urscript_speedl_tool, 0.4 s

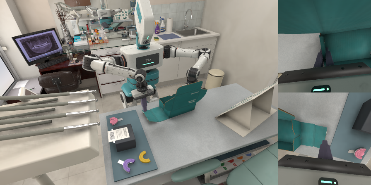R 9 656 734, 7 100 3, -92 8 -38, 0. L 342 727 869, 0 100 -1, -92 0 -38, 9. Base. Camera 742, -3 58 82, 100 4 0

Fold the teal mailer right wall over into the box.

speedl(in_tool([0.000, 0.050, 0.110, 0.00, 0.00, 0.00]), a=5) # right
rq_move(255) # right
speedl(in_tool([0.000, 0.000, 0.000, 0.00, 0.00, 0.00]), a=5) # left
rq_move(255) # left
set_base([0.000, 0.000, 0.000])
